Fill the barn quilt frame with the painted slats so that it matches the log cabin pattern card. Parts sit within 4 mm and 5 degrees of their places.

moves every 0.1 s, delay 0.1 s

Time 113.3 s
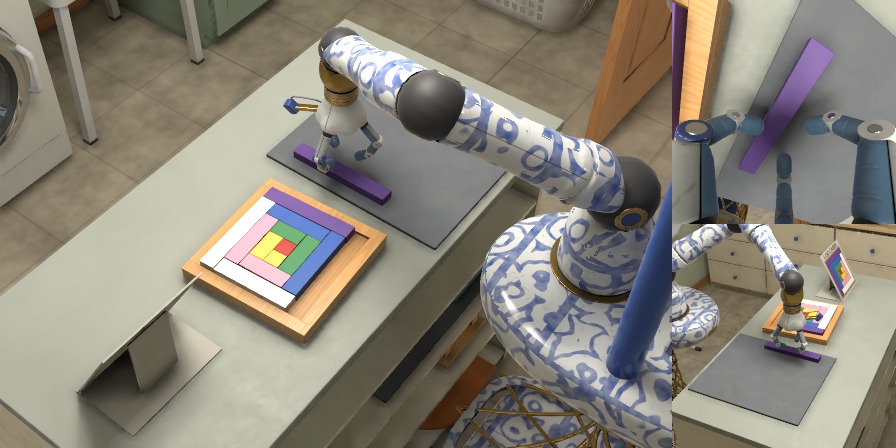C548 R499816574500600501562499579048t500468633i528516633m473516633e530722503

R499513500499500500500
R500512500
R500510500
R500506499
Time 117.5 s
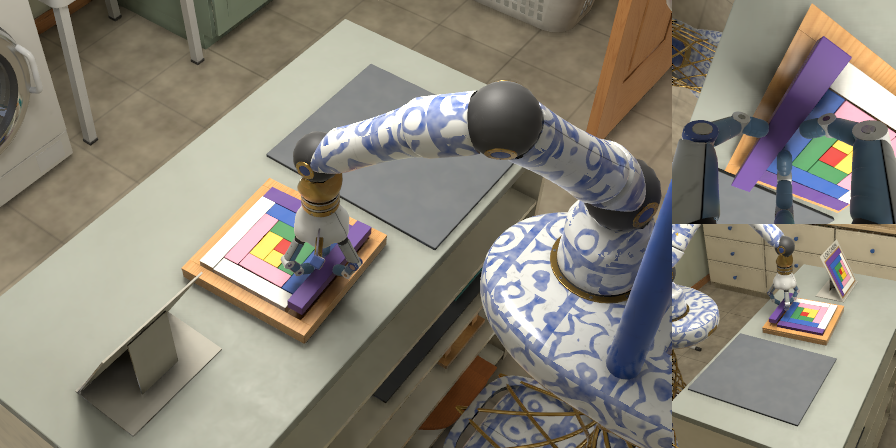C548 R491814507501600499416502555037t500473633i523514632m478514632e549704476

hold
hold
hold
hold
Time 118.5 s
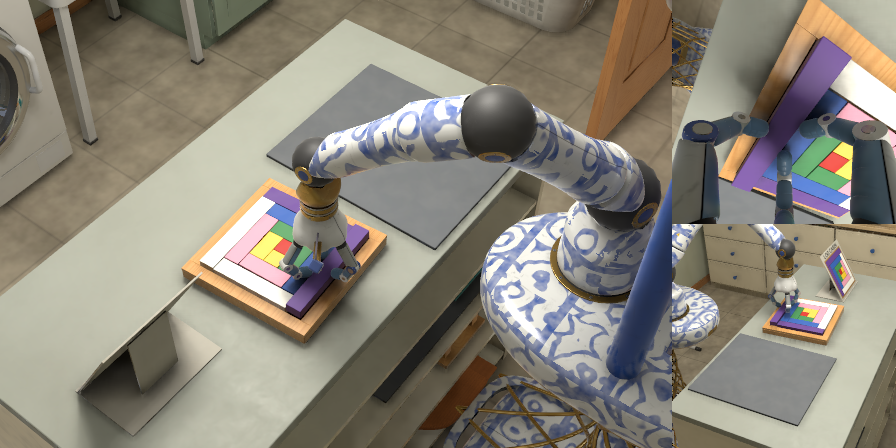C548 R490817508501600499416501555037t500473633i523514632m478514632e548706476

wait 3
Rt500502499i500499500m500499500
Rt500501500i499500500m501500500
Rt500499500i501501500m499501500
R500500500t500498500i502501500m498501500
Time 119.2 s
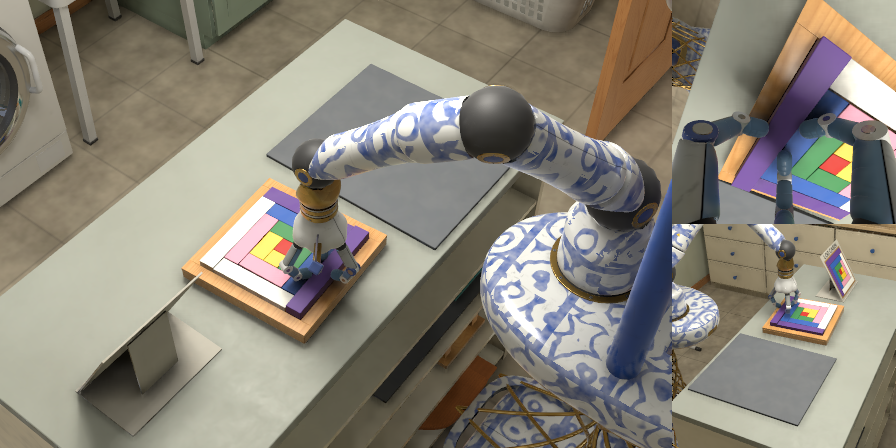C548 R490817508501600499416501555037t500473633i523514632m478514632e547706476

Rt500495500i504502500m496502500
Rt500496500i503501500
Rt500498500
Ri501500501
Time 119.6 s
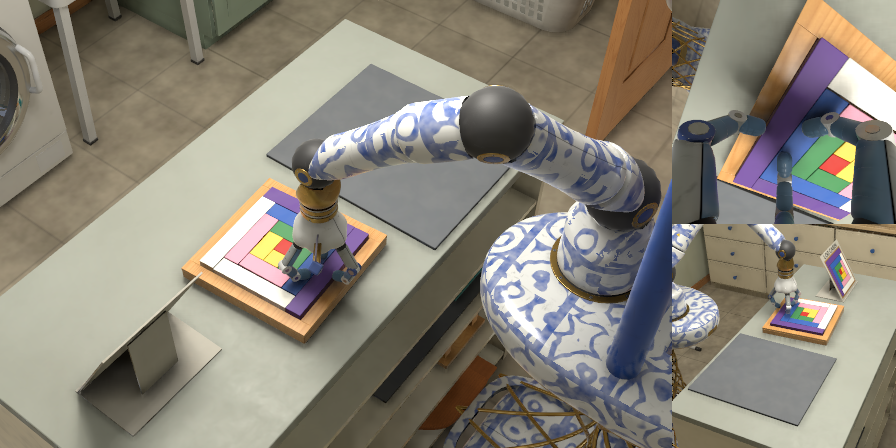C548 R490817508501600499416501555044t500469633i526516632m475515632e547706476

hold
hold
R503487500t500496504i506503506m494503506
R507472500t500491511i510506513m492504511e517486498
R514458500t500490512i509505511m490505512
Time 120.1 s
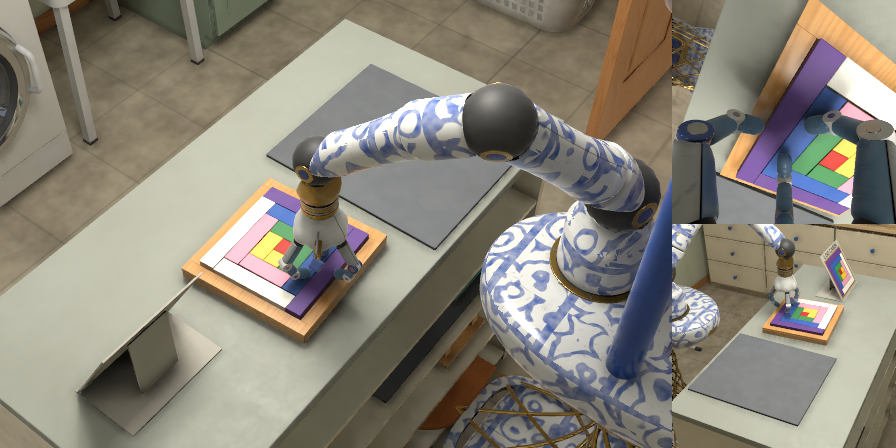C548 R491814508501600499416501555052t500466636i530517636m471517636e548705476

R520451500501500500500
R525450500t500494504
R527454500t500499501
R522464500t500501498
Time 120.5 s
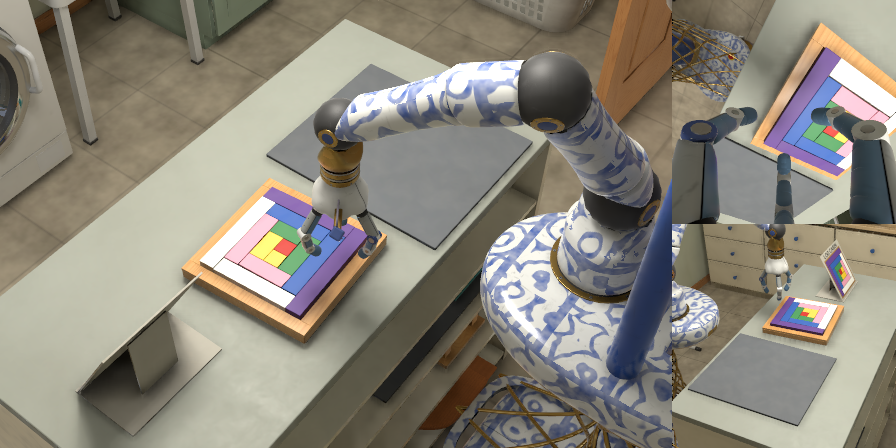C548 R499794507499600500416500555071t500456647i537522645m463522646e563694477

R516474500t500501498
R509486500500500499500e513494503
hold
hold
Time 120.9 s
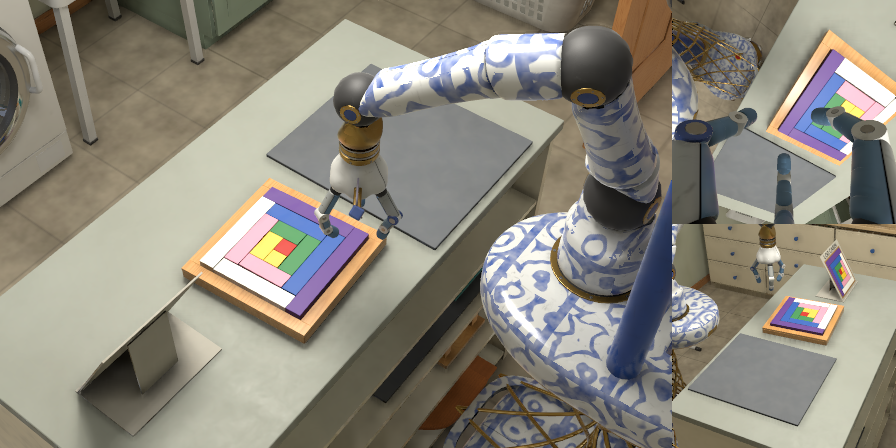C548 R505785507500600500416500555070t500457645i537521645m463522646e574687481

R500500500
hold
hold
hold
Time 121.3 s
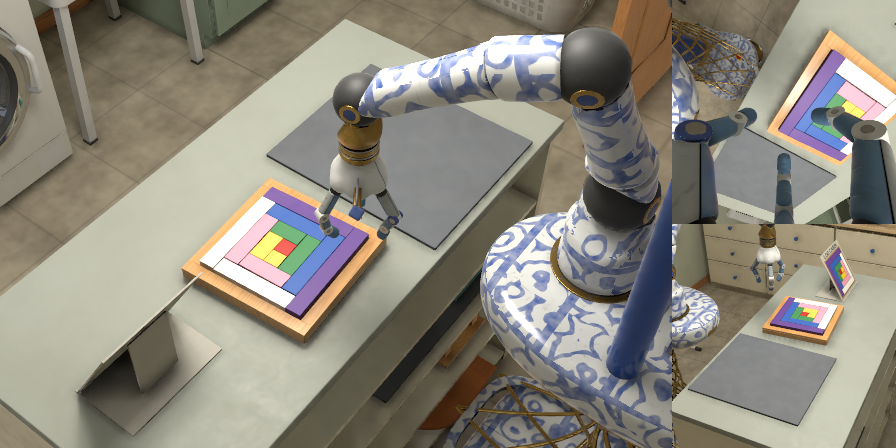C548 R505785507500600500416500555070t500457645i537521645m463522646e574687481

hold
hold
hold
hold
